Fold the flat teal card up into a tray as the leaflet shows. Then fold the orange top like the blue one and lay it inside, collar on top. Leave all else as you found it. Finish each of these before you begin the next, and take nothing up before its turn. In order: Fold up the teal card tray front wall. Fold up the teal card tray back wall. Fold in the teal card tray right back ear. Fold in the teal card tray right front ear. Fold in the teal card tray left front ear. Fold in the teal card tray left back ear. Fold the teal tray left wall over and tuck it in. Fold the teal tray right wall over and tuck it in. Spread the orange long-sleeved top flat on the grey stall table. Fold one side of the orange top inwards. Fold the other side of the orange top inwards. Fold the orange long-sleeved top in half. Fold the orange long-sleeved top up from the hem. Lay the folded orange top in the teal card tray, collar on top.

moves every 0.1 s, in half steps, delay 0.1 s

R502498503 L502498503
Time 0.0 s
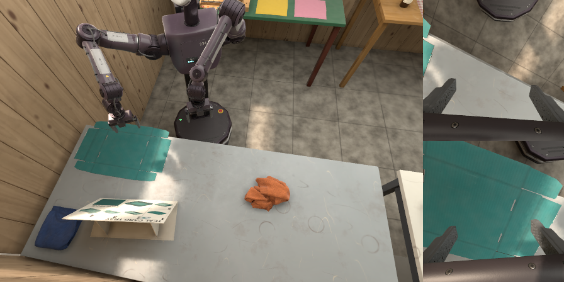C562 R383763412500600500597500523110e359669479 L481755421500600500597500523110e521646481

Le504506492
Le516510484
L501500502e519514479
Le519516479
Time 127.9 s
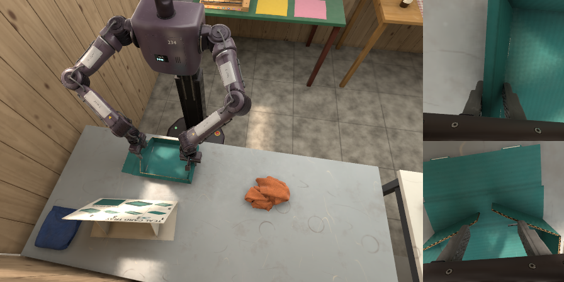C562 R399791391500600501522499598071e347689431 L468802375499600500402499518025e525687394

L506510501
L507510500500500497490
L508510501
L510508500
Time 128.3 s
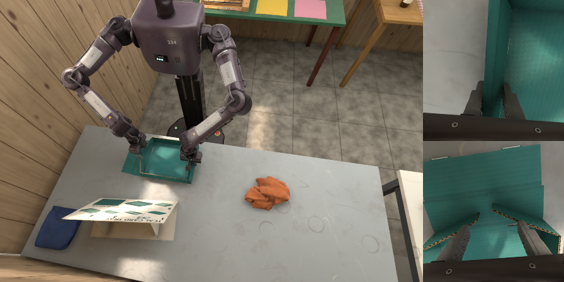C562 R398791391501600501522499598071e347689431 L468802375499600500402499518025e525687394

L507508500499500496490
L507508500498500494490
L507508500498500494490
hold
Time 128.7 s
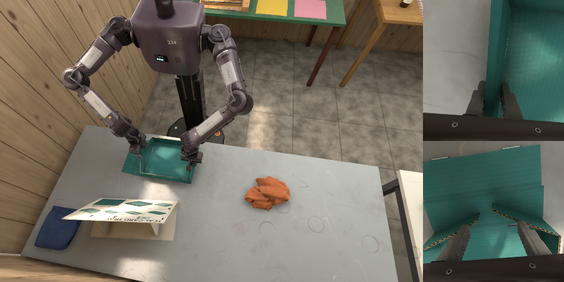C562 R398791391500600501522499598071e347689431 L468801375497600500402497518021e526687394

hold
hold
hold
L506506501499500496500
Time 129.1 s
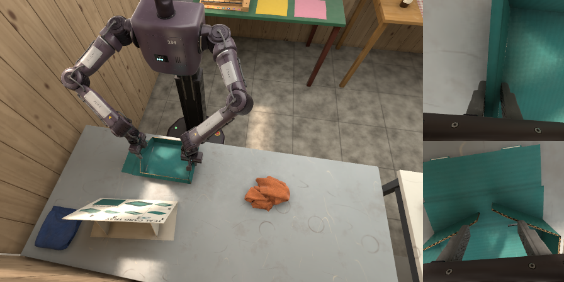C562 R398791391500600501522499598071e347689431 L469801375497600500402497518020e526687394

L503502500500500500500
L503500500501500502500
L501498502500500503491
L501496502501500504492
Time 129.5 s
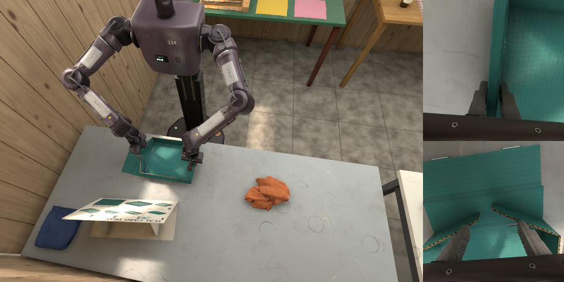C562 R398791391500600501522498598071e347689431 L469801375495600501402495518017e528687395

L501494502502500506492
L500496503501500504492
hold
L498498501500502503494
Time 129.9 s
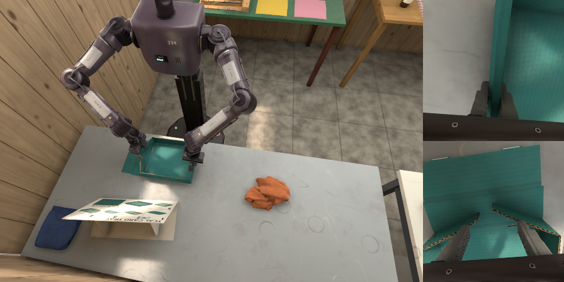C562 R398791391500600501522499598071e347689431 L469801375493600501402492517013e530686395

L498498501500502503494
R501506502497500500500 L498498501500500503494
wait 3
L500498500499500498500
L500496500499500496500
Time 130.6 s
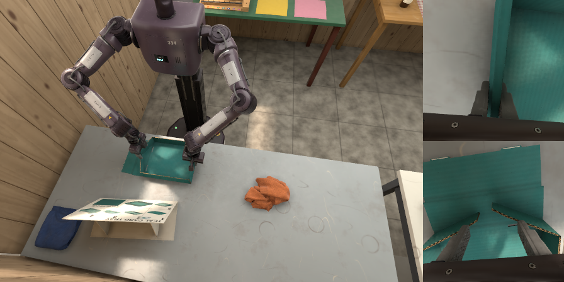C562 R398791391500600501522499598071e347689432 L469801375493600501402492517012e530686395

L503498500498500494500
L503500500497500492500
L504500499497500490500
L506498501499500491500
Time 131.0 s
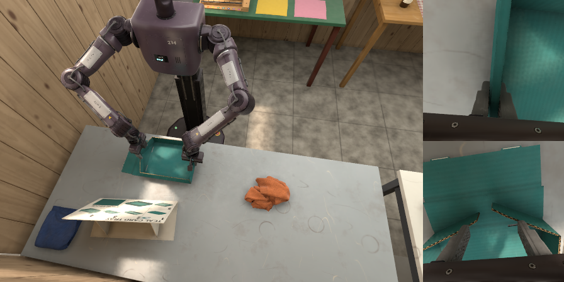C562 R398791391500600501522499598071e347689432 L470801375497600500402497517010e528686395

hold
hold
L504502502498500497495
hold
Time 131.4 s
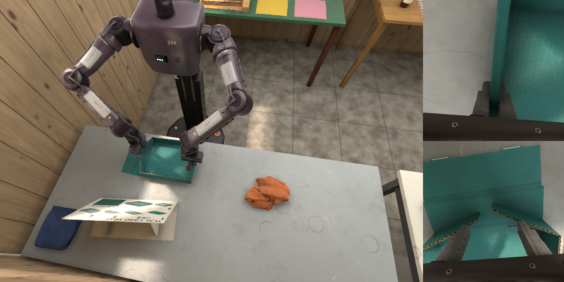C562 R398791391500600501522499598071e347689432 L470800375500600500402500517009e526686394

L503500500
hold
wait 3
L500500500500500500505
L500500500500500503500
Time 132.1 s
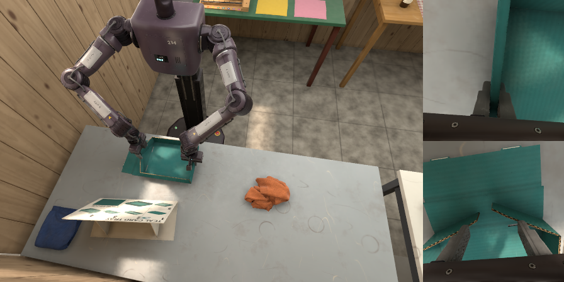C562 R398791391500600501522499598071e347689432 L470801375501600500401501517009e526686394

L498502501
L498504501
L498506501
L498506501
